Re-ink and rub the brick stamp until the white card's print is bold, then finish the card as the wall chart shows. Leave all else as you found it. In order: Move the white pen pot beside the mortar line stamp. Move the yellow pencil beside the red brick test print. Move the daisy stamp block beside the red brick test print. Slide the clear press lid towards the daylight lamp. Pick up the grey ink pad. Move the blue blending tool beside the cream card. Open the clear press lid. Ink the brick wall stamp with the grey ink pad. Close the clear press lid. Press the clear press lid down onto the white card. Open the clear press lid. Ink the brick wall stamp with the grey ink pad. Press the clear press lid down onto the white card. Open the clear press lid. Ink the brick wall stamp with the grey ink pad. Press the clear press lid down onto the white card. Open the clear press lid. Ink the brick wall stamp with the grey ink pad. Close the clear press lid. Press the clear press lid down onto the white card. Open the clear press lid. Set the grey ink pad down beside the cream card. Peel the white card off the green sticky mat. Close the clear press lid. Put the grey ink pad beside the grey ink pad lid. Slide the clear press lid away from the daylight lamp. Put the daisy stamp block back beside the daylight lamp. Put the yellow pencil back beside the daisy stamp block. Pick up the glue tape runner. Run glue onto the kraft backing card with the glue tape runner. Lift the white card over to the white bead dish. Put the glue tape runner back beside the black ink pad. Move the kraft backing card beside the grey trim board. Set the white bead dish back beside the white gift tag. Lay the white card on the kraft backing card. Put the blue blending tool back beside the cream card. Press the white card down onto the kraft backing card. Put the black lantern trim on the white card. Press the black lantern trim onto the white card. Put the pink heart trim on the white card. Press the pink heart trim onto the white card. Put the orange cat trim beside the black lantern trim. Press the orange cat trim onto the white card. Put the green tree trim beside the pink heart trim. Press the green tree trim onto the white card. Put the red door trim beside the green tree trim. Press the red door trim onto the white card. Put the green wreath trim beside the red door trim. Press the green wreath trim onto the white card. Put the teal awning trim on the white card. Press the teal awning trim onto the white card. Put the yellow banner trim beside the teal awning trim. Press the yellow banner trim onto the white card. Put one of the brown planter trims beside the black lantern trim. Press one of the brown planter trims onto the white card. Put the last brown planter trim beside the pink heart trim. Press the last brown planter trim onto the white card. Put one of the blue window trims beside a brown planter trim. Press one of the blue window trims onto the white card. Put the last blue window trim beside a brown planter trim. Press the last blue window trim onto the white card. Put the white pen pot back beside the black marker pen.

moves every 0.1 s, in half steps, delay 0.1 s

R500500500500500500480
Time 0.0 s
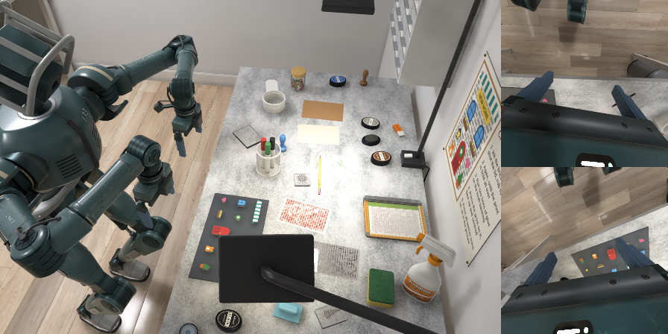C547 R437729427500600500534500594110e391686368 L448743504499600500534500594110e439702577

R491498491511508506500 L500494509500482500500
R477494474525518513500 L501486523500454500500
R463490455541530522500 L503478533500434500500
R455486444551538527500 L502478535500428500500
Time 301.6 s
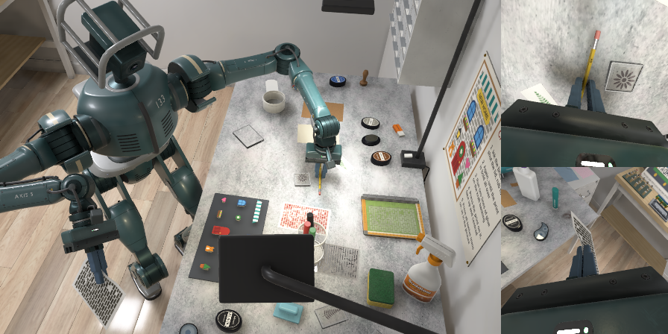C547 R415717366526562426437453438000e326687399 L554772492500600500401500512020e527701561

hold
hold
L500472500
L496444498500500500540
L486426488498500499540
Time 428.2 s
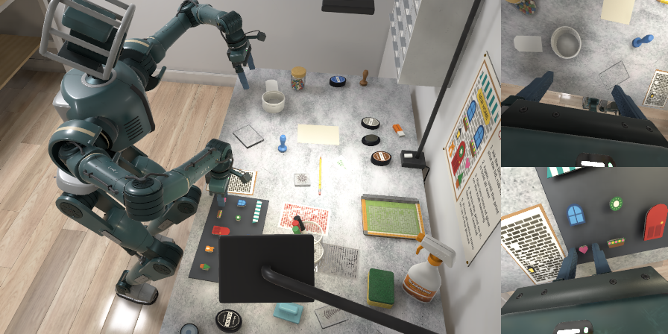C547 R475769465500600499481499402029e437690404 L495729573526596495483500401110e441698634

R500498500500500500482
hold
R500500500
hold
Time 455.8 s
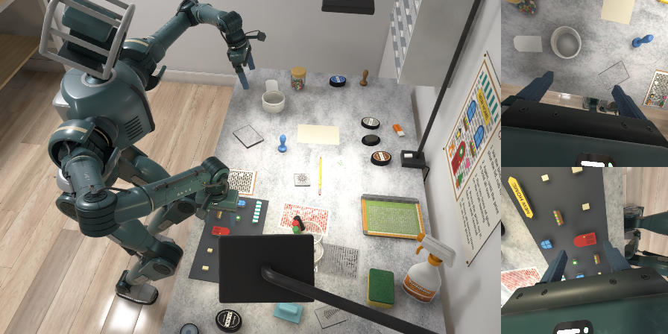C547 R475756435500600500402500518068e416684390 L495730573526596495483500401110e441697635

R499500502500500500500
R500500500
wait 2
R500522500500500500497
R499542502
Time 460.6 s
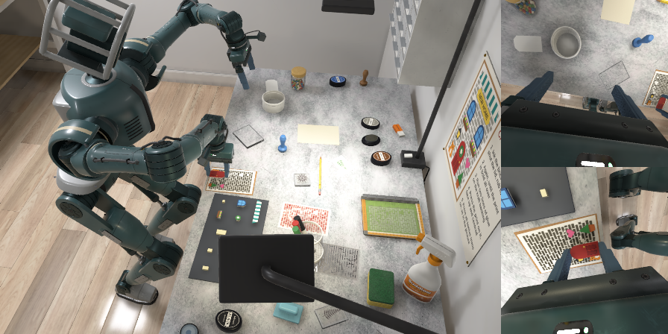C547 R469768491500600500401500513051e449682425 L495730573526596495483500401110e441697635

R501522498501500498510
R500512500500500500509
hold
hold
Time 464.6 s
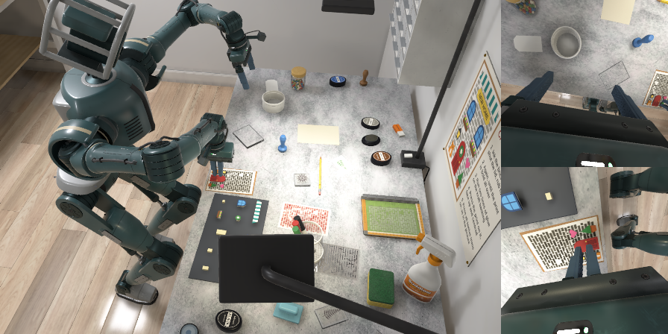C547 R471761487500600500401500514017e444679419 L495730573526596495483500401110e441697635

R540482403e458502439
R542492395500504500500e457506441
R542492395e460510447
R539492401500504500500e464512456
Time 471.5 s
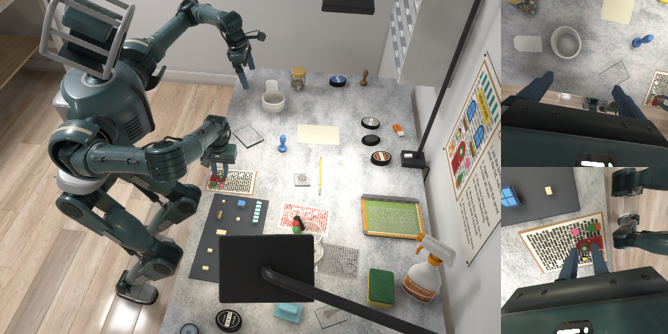C547 R471767491500600500401500513025e449682425 L495730573526596495483500401110e441697635

hold
hold
hold
hold
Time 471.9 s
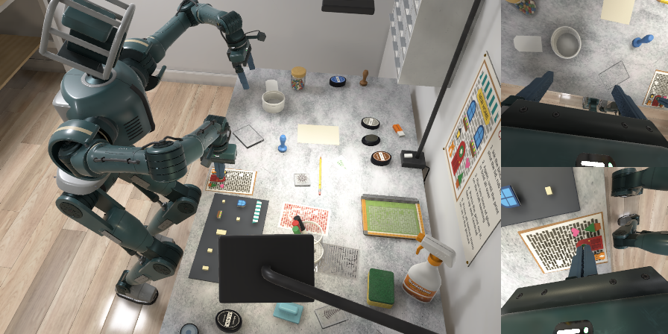C547 R471767491500600500401500513000e449682425 L495730573526596495483500401110e441697635

hold
R500502500
R500508500
R500514500
R500516500
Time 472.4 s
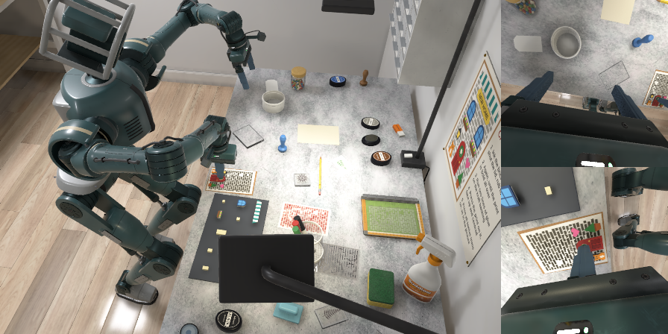C547 R471768491500600500401500514000e449683425 L495730573526596495483500401110e441697635

R502516501
hold
R500512500
hold
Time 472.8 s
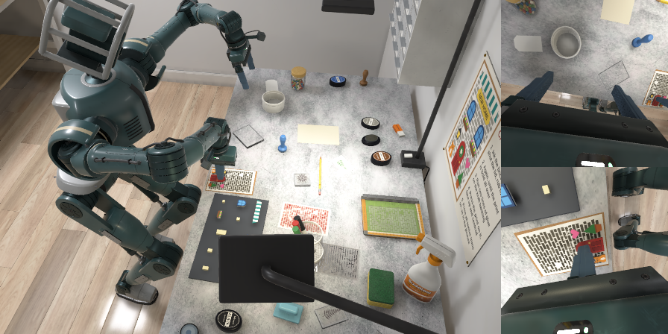C547 R471769491500600500401500514000e449683425 L495729573526596495483500401110e441697635

hold
hold
hold
hold
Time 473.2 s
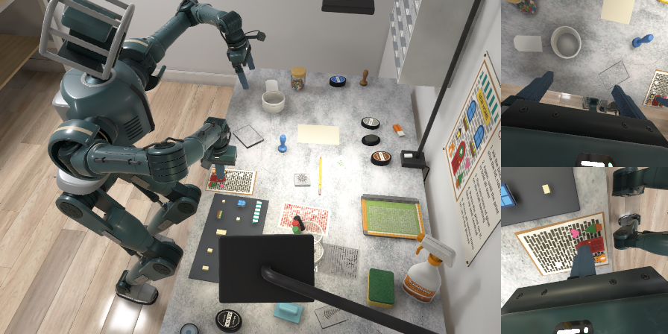C547 R471769491501600500401501514000e449683425 L495730573526596495483500401110e441697635

R500488500
R502462496501502503531
R513442484e482472483
R526442468e476472476
R542462447
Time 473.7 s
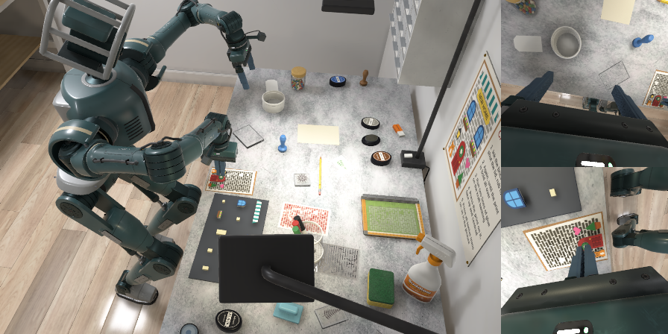C547 R473761488500600500401500514012e446679422 L495729573526596495483500401110e441697635

R554484432500502500500
R559494423500504500500
R560496421
R559496423498502499500e488512476
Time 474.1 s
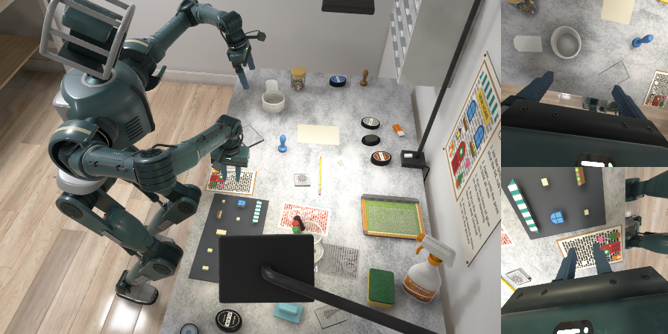C547 R485757474499600501401499516031e442682414 L495730573526596495483500401110e441697635

R561496424498502499500e491510482
R555496430500504500500e495508488
R550498436
R537498452
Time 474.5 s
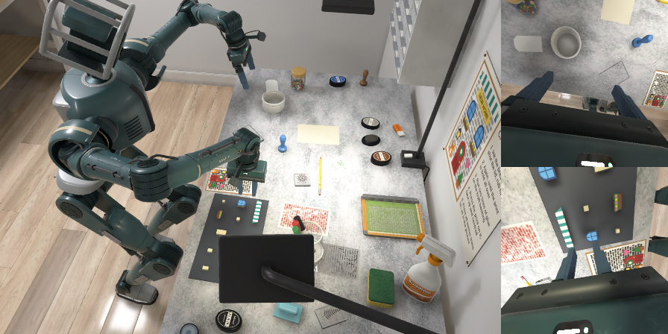C547 R497756459499600501402499518031e441684411 L496729573526596495483500401110e441697635

R527498467
R516498483
hold
hold
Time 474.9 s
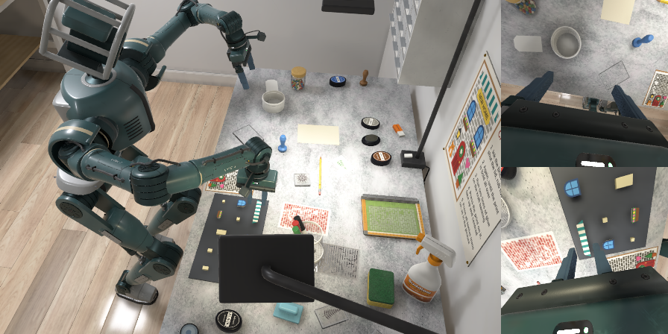C547 R502756453499600500402499518031e441685411 L495730573526596495483500401110e441697635

hold
hold
R499522502498502499497
R498542504498502499497
R498550504
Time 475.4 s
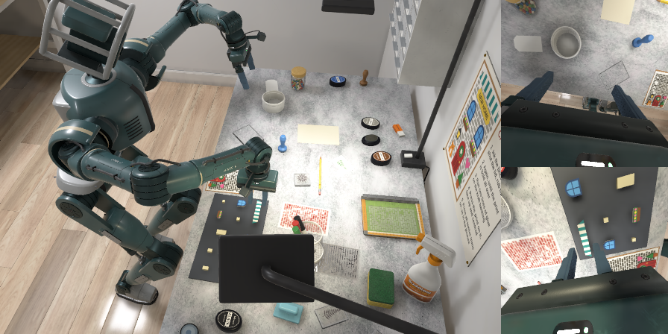C547 R502759453500600500402500519028e442687411 L495730573526596495483500401110e441697635

R501542503
R499536502
R500528500e504508502
R500516500e502504501
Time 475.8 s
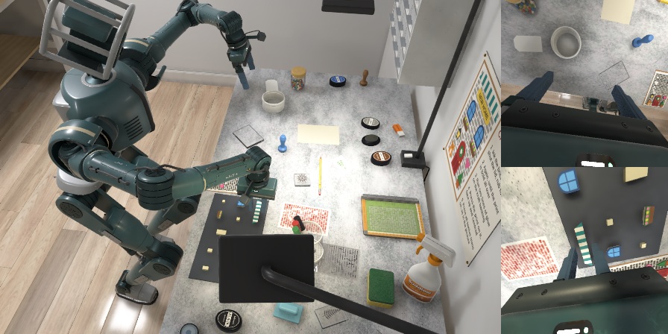C547 R502767454500600500402500519028e443691411 L496730573526596495483500401110e441697635

Re500500500
hold
R501500498501500498482
hold
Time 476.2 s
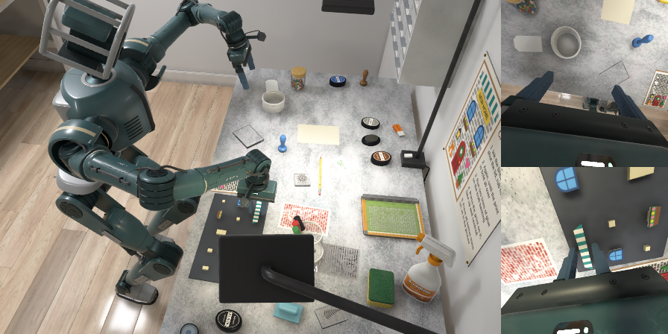C547 R502768454500600500402500519028e443691411 L495730573526596495483500401110e441697635

R500500500500500500500
hold
hold
hold
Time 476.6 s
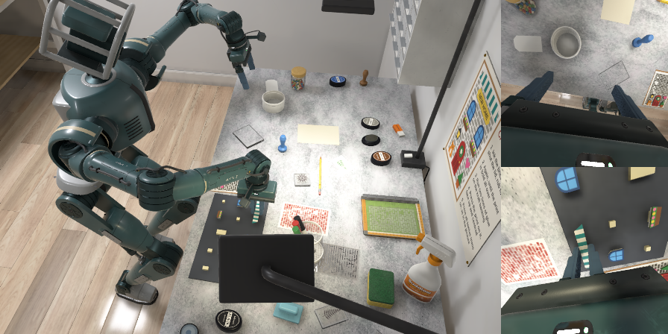C547 R502769454500600500402500519014e443691411 L495730573526596495483500401110e441697635

R500500500500500500495
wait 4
R500472500
R500446504
R495440531500498500500e500468513
R489458560e509468530
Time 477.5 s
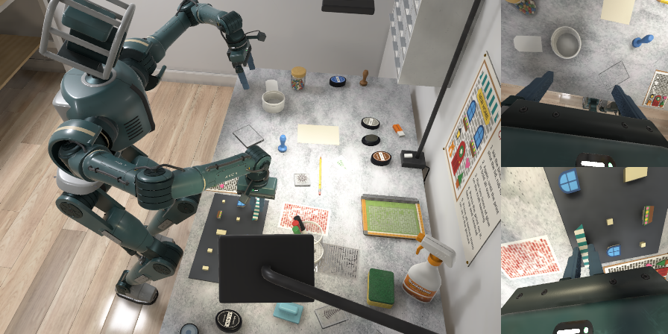C547 R502761454500600500402500519014e443687412 L495730573526596495483500401110e441697635

R485482587500496500500
R483502600500496500500
R484512603500496500500
R484512594500496500500e529500556
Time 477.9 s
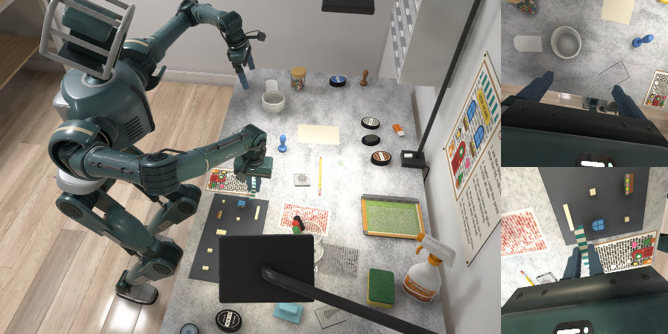C547 R498759475500600499401500516014e448685422 L495730573526596495483500401110e441697635

R487508575e522498548
R493506551e513498534
R497504528
hold
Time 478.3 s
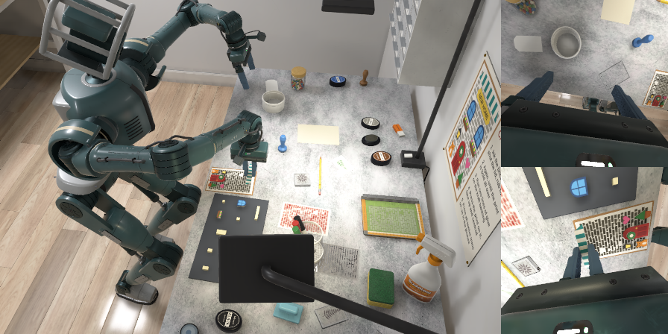C547 R496760487500600499401500515014e451684430 L495730573526596495483500401110e441697635

hold
R501500498500498500500
hold
hold
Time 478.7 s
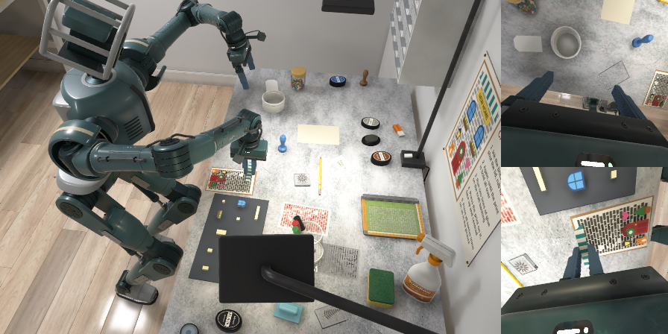C547 R496760487500600500401500514014e451685430 L495730573526596495483500401110e441697635

hold
R501520498
R501538498500498500500
R499544497
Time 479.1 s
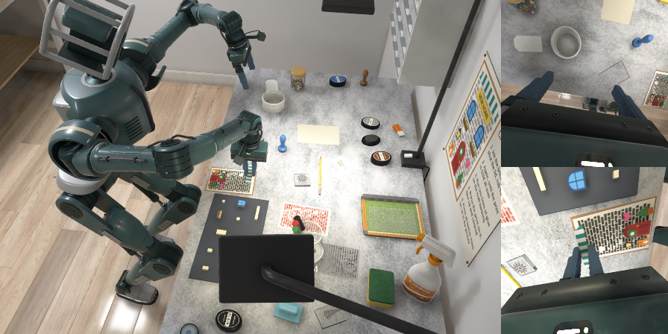C547 R496764487500600500401500514014e452687430 L495730573526596495483500401110e441697635

R501536498502498501500
R500528500
R500522500500500500510
R500514500498500499509
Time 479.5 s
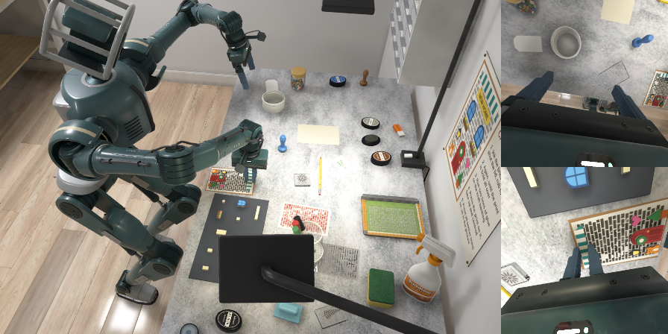C547 R496770487500600500401500513018e453691430 L496730573526596495483500401110e441697635

hold
R500500500
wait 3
R500494500
R500488500
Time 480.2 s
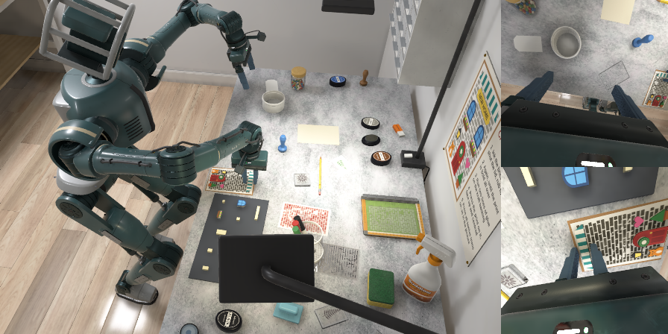C547 R496771487500600500401500513023e453691430 L495730573526596495483500401110e441697635

R500484500
R500488500
R500494500
R500498500
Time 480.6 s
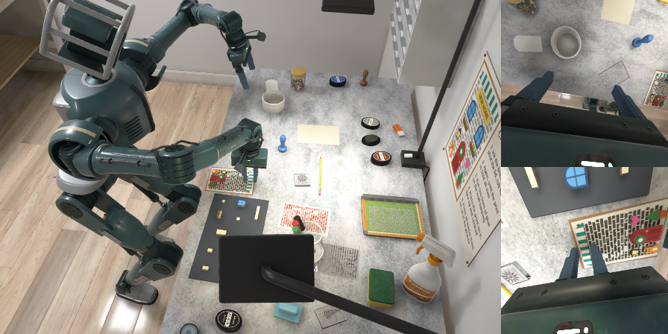C547 R496768487500600500401500513023e453690430 L495730573526596495483500401110e441697635

R500498500500500500477
hold
R500500500
hold
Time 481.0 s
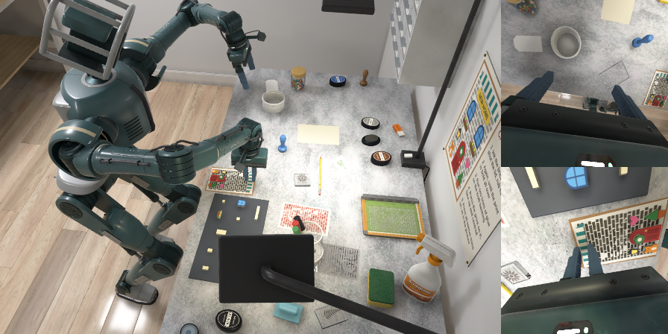C547 R496768487500600500401500513004e453689430 L495730573526596495483500401110e441697635

R500502500
R500508500e501498503
R500514500e501500503
R500516500
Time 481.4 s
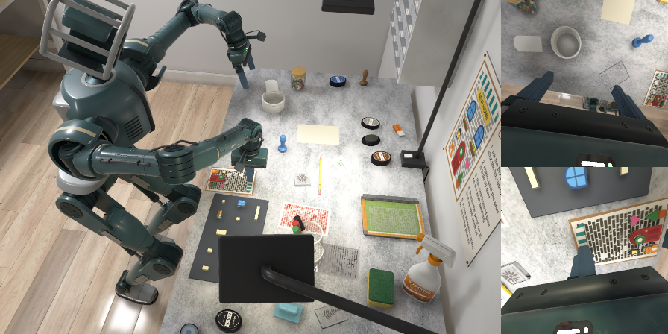C547 R496769487500600500401500513000e453689430 L496729573526596495483500401110e441697635

R500516500
hold
hold
hold
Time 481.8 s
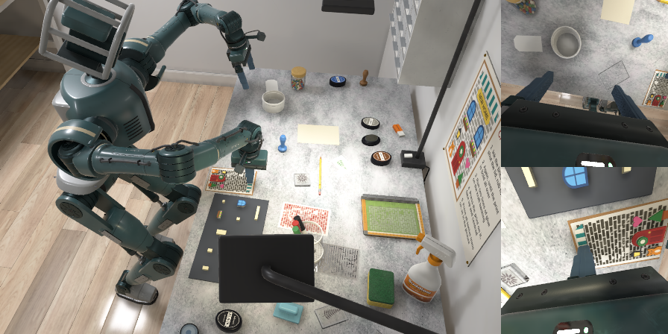C547 R496770487500600500401500513000e453690430 L495730573526596495483500401110e441697635

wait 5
R500482500
R500454496500496500540
R500438470501484498540
R496446439502468501540e469474447
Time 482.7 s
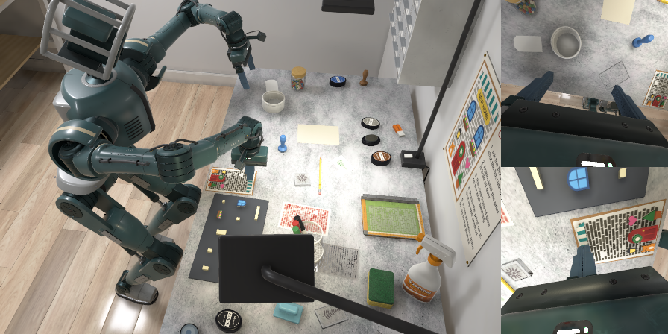C547 R496763485501600500400501508008e451687427 L495730573526596495483500401110e441697635

R495468411502454501540e463486433
R493486394499444502540e458500426
R494496388500440500540e455510426
R494496388500440500540e452512429
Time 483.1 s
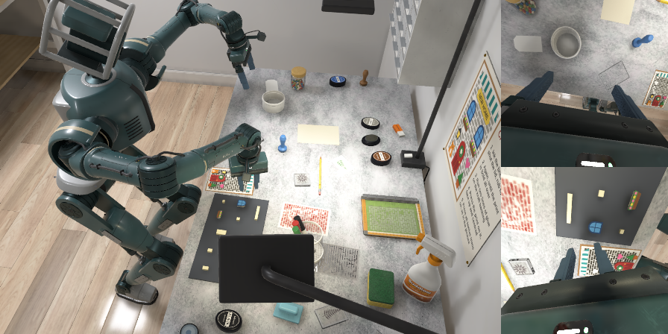C547 R495758464500600500405500470044e442686412 L495730573526596495483500401110e441697635

R494496388500440500538e451512435
R492496387500440500500e450514442
R492496387500440500500e450512449
R494494388500440500500
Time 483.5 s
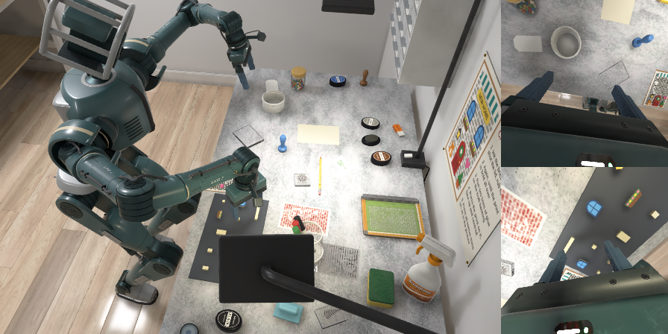C547 R494757440500600501426501433080e431688399 L495730573526597495483500401110e441698635

R494494388500440500500
R494496388500440500500
R494496397498444499500
R496496405498448499500e470508480
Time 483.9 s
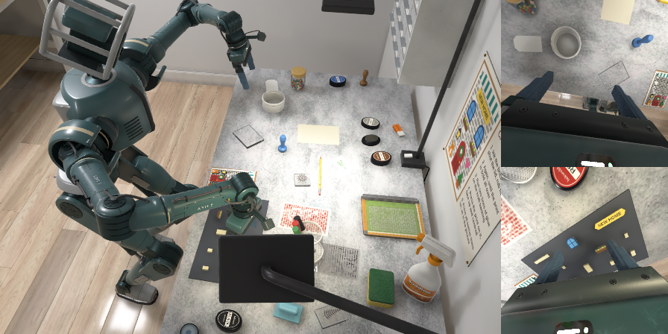C547 R493756416500600501460501408082e422692391 L496730573526596495483500401110e441697635

R495498427499460502500e482504488
R497498451500472500500e489504492
R500500475e493500496
R500500491498496499500e498500499
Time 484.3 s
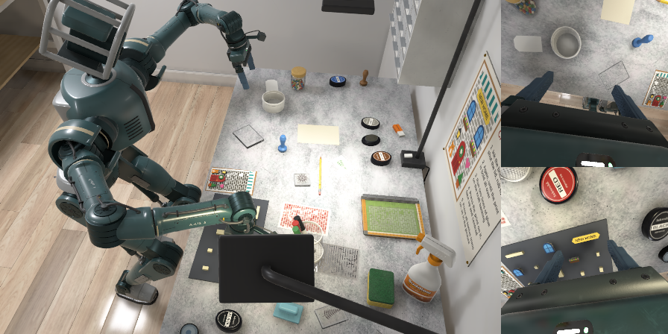C547 R492756405500600501481501402082e419693389 L495730573526596495483500401110e441697635

hold
R499500502500500500500
R500500500
hold
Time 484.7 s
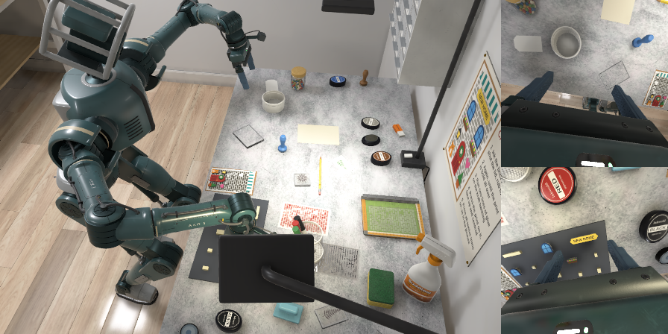C547 R492756405500600500481500402082e419693389 L495730573526596495483500401110e441697635

hold
hold
R499522502500500500497
R499544502
R497552501
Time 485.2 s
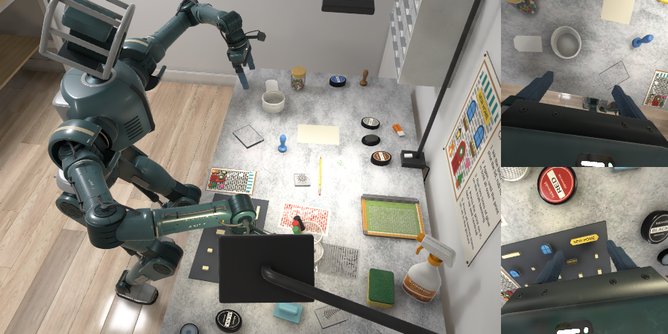C547 R492760405500600500481500402079e419695388 L495730573526596495483500401110e441697635

R497542501
R499536502
R500530500
R500518500
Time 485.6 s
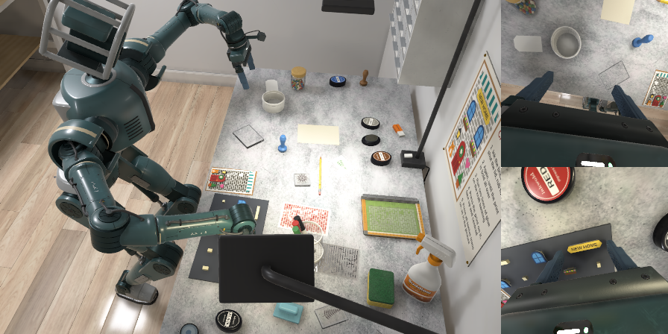C547 R492768405500600500481500402079e420698388 L496730573526596495483500401110e441697635

hold
hold
R500498500500500500482
hold
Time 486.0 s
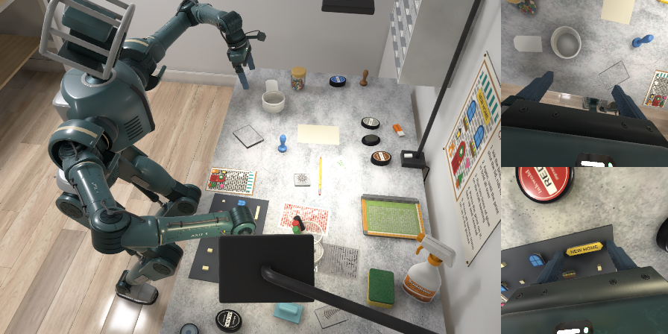C547 R492769405500600500481500402074e420698388 L495730573526596495483500401110e441697635

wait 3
R500500500500500500495
hold
hold
R502472501e501482503
R501444507
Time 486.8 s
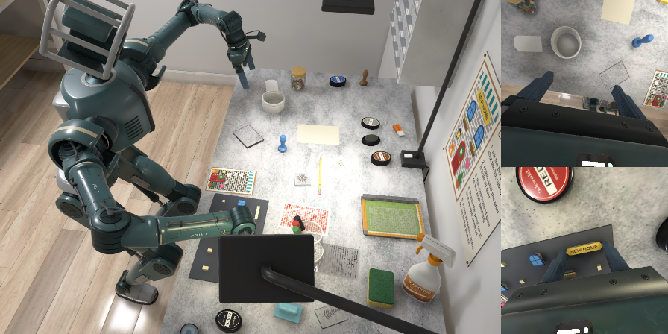C547 R492767405500600500481500402065e420697388 L496730573526596495483500401110e441697635

R500438534500498500500
R498454564
R500476590499498502500
R501494605e534484525
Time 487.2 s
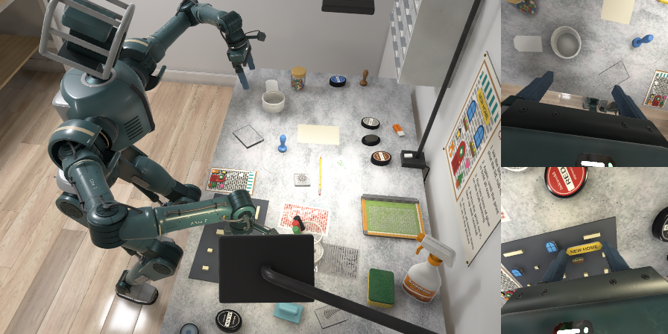C547 R492757414500600500482500402065e422693390 L495730573526596495483500401110e441697635

R500504611500496500500e540484530
R499506613e543488534
R499506613e547494539
R500506611502498501500e549492544
